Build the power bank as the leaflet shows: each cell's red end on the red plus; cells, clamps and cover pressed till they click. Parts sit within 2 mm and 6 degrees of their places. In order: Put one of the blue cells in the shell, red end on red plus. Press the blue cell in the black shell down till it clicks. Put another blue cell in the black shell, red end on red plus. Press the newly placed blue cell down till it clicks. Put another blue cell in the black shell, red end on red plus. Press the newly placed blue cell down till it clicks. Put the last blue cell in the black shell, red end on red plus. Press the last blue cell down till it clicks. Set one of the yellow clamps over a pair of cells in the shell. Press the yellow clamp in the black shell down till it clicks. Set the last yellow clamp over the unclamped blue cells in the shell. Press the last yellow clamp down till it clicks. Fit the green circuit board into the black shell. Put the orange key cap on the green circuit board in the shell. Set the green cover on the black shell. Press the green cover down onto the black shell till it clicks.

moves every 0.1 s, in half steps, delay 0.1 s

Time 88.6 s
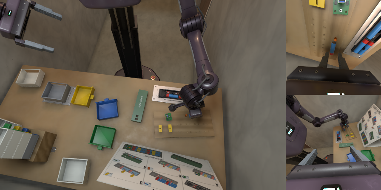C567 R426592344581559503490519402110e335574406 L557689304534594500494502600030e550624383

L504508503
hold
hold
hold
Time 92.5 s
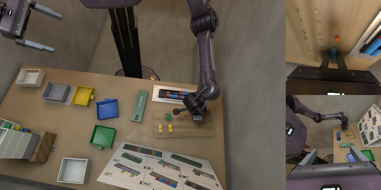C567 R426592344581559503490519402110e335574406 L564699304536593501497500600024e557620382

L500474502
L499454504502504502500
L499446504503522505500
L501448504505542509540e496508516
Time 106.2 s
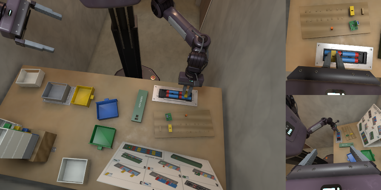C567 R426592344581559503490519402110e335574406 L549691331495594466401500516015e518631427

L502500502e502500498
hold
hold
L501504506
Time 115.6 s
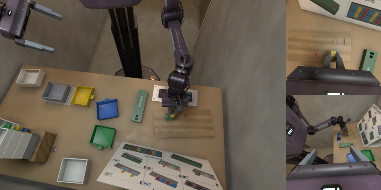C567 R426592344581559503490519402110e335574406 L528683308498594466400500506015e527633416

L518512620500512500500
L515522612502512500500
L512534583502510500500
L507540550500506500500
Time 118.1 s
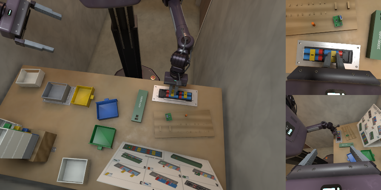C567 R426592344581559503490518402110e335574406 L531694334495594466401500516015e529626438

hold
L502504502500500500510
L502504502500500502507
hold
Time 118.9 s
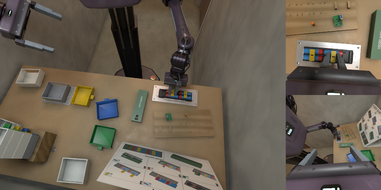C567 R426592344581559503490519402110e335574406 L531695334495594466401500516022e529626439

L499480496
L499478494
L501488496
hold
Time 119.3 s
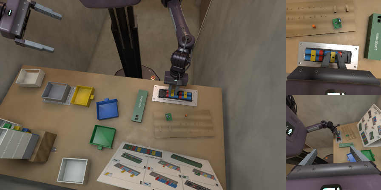C567 R426592344581559503490519402110e335574406 L531691333495594466401500516022e528626438

hold
hold
L502500502500500500486
hold
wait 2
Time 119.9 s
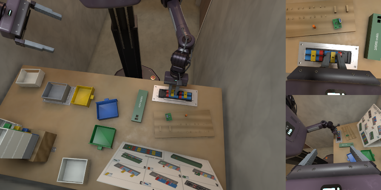C567 R426592344581559503490519402110e335574406 L531691333495594466401500516008e528626438

hold
hold
L502502502
L502506502
L502510502
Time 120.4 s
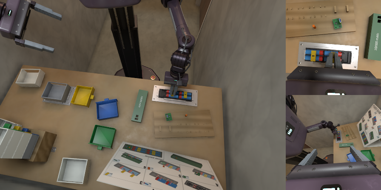C567 R426592344581559503490519402110e335574406 L531692333495594466401500516005e528626438

L502514502
L502516502
L502522502
L502524502
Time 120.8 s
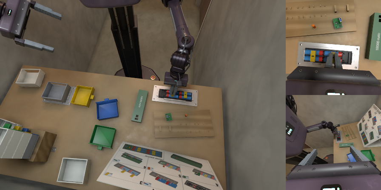C567 R426592344581559503490518402110e335573406 L531693333495594465401501516005e529626438

L500524502
hold
hold
L500504502
L500482500502498502515
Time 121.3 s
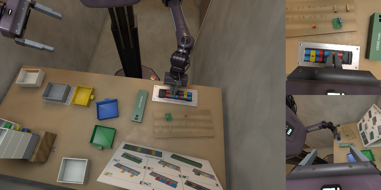C567 R426592344581559503490518402110e335574406 L531693333495594466401500516005e529626438

L496452487502494500500
L490434470500488500500
L479444440500478500500
L469464410502472500500
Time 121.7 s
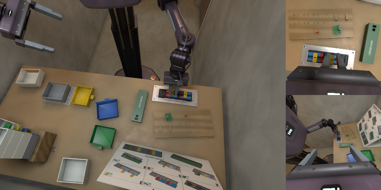C567 R426592344581559503490518402110e335574406 L528682325498594466400500506020e524629431

L467490396502470500500
L472510403500470500500
L486530435500478500500
L495540469498488500500
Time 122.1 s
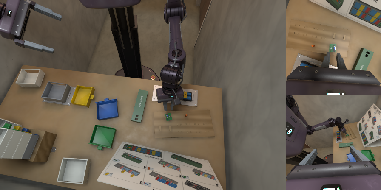C567 R426592343581559503490519402110e335574406 L522684305505595468401500485020e533632412

L499528492
hold
hold
hold
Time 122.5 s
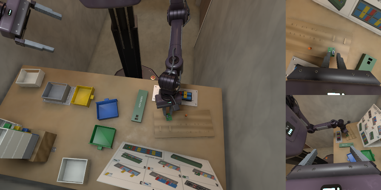C567 R426592344581559503490518402110e335574406 L522687304506594467401500484020e535632410

L502502500
hold
L502508500
L500524498
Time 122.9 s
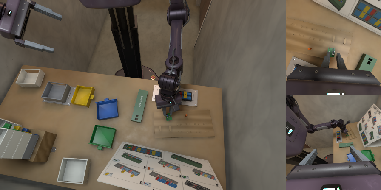C567 R426592344581559503490519402110e335574406 L522688303506594467401500484020e535632410

L501534496
L503532496
L503520496500500500480
L502508500
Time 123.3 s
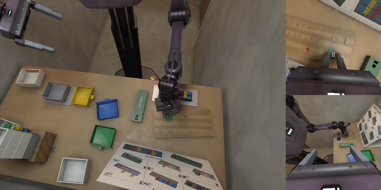C567 R426592344581559503490519402110e335574406 L522695302506594467401500484020e537632408

hold
hold
hold
hold
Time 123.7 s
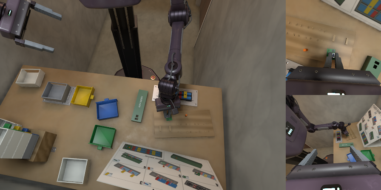C567 R426592344581559503490518402110e335574406 L522695302506594467401500484006e537632408

hold
hold
L500492500
L500478500
L501460506500502500500
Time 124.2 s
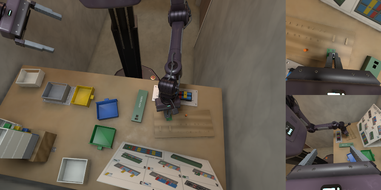C567 R426592344581559503490519402110e335574406 L522693302506594467401500484006e536632408

L500444516500504500500
L494446538500510500500
L489462571502518500500
L485482595502522502500e491486584
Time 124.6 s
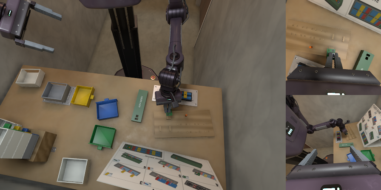C567 R426592344581559503490519402110e335574406 L521682310503594467400500492006e533632417

L486498603500524500500e506476590
L487514599500524500500e521468586
L486526591500522500500e535462576
L489534569500520500500e542464553
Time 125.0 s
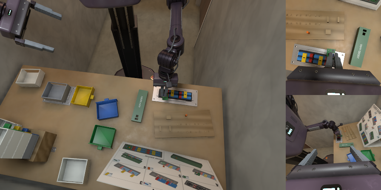C567 R426592344581559503490518402110e335574406 L517684332497594467400500509006e538625437

L494540542500514502500e537478524
L499534520500506502500e523490508
L501516508500502500500
hold
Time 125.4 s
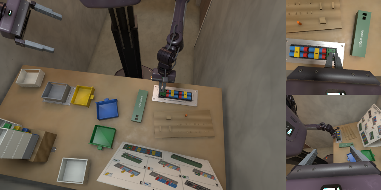C567 R426592344581559503490519402110e335574406 L516691337495594467401500516006e544622440

hold
hold
L502504502
L501510504
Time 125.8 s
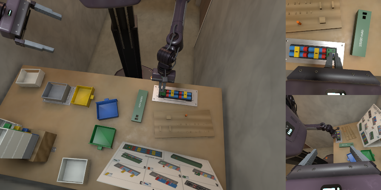C567 R426592344581559503490518402110e335574406 L516691337495594467401500516006e544621440

L502510502
L502510502
L502510502
L502510502
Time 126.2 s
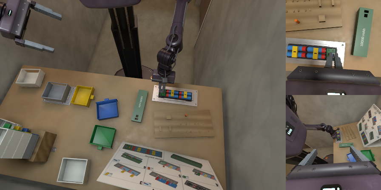C567 R426592344581559503490519402110e335574406 L516694338495594467401500516006e545621439

hold
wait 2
L502500502500500500510
L502500502500500500509
hold
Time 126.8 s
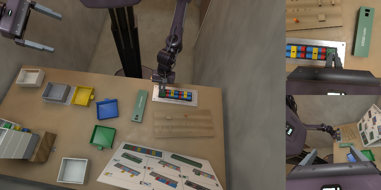C567 R426592344581559503490519402110e335574406 L516694338495594467401500516010e545621439

hold
L502492500
L500478500
L507460495500496500500
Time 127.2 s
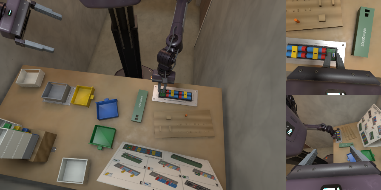C567 R426592344581559503490519402110e335574406 L516692337495594467401500516015e544621439

L521446481500490500500
L541448460500482500509
L565464435502476500500
L579484421502472500500
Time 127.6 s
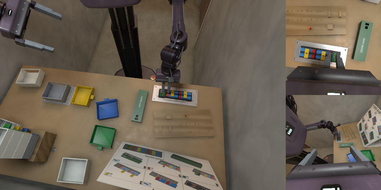C567 R426592344581559503490518402110e335574406 L525682329499594467400500503015e532627434

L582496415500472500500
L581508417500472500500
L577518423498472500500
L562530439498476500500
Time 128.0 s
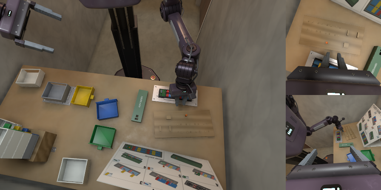C567 R426592343581559503490519402110e335574406 L542684310505595468402500482024e530633416

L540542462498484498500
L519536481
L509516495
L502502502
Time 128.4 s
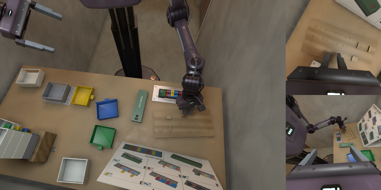C567 R426592344581559503490519402110e335574406 L547691304508594468403500475024e535632410

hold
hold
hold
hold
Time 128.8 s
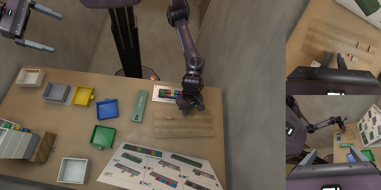C567 R426592344581559503490518402110e335574406 L547691304509594468403500475024e535632411

L492476501500488502500
L480454499502472502500
L460460494502456500500
L445480490502444500500
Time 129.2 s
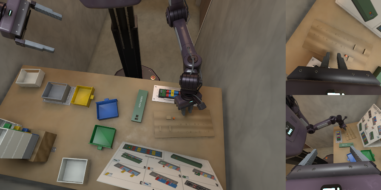C567 R426592344581559503490518402110e335574406 L542684303514595471410500457024e535632409

L443502489500438500500
L451520490498442498500
L473534494498460498500
L490536497498480500500
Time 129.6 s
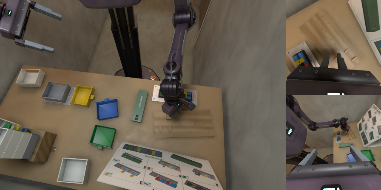C567 R426592344581559503490519402110e335574406 L532688301525594478434500425024e542630400

L498522500500492500500
L500506502
hold
hold
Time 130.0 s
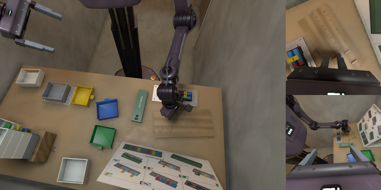C567 R426592344581559503490518402110e335574406 L532691301526594479437501422024e542630399

L500516500
L500532498
L502534498
L504526499498500502484
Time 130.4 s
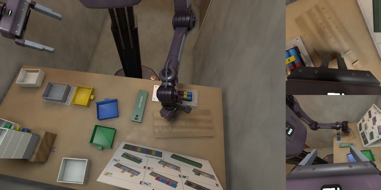C567 R426592344581559503490519402110e335574406 L532697300526594480437501422024e541631398

L502514500
L502504502500500500500
hold
hold
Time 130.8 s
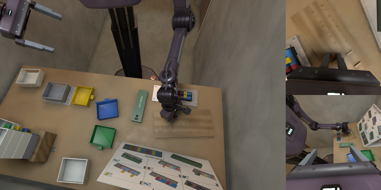C567 R426592344581559503490519402110e335574406 L532699300526594479437500422013e541631398

hold
L502496502
L500484502
L501470504500500500497
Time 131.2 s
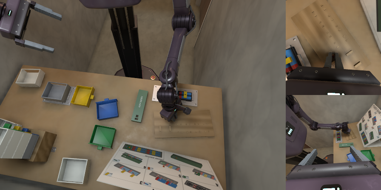C567 R426592344581559503490519402110e335574406 L532697300526594479437500422009e541631398

L500452510500496500500
L494440523500490502500
L485448556502476502500
L479466586502466500500
